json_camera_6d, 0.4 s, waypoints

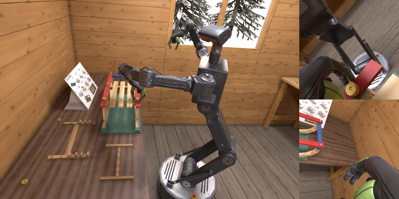R 207 -452 1578, -7 87 48, -87 -29 39, 34, tips 15 22 125, 24 71 126, 6 72 126, -10 40 66, -22 39 60. L -86 -9 1273, -8 87 49, -98 -16 13, 33, tips 15 -22 125, 24 -71 125, 6 -71 125, -10 -40 66, -22 -40 58. Base. Camera 831, 7 -87 -48
{"right": {"position": [0.207, -0.452, 1.578], "rotation": [-0.483, 0.392, -0.783, -0.872, -0.290, 0.394], "gripper": 0.034, "thumb": [0.015, 0.022, 0.125], "index": [0.024, 0.071, 0.126], "middle": [0.006, 0.072, 0.126], "ring": [-0.010, 0.040, 0.066], "little": [-0.022, 0.039, 0.060]}, "left": {"position": [-0.086, -0.009, 1.273], "rotation": [-0.194, 0.467, -0.863, -0.978, -0.161, 0.133], "gripper": 0.033, "thumb": [0.015, -0.022, 0.125], "index": [0.024, -0.071, 0.125], "middle": [0.006, -0.071, 0.125], "ring": [-0.010, -0.040, 0.066], "little": [-0.022, -0.040, 0.058]}, "base": [0.000, 0.000, 0.000]}

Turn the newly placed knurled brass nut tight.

{"right": {"position": [0.207, -0.452, 1.578], "rotation": [-0.483, 0.392, -0.783, -0.873, -0.290, 0.393], "gripper": 0.035, "thumb": [0.015, 0.022, 0.125], "index": [0.024, 0.072, 0.126], "middle": [0.006, 0.071, 0.126], "ring": [-0.010, 0.040, 0.066], "little": [-0.021, 0.039, 0.059]}, "left": {"position": [-0.084, -0.008, 1.272], "rotation": [-0.193, 0.466, -0.863, -0.978, -0.160, 0.133], "gripper": 0.022, "thumb": [0.015, -0.029, 0.124], "index": [0.024, -0.064, 0.125], "middle": [0.006, -0.066, 0.125], "ring": [-0.010, -0.039, 0.066], "little": [-0.021, -0.039, 0.060]}, "base": [0.000, 0.000, 0.000]}
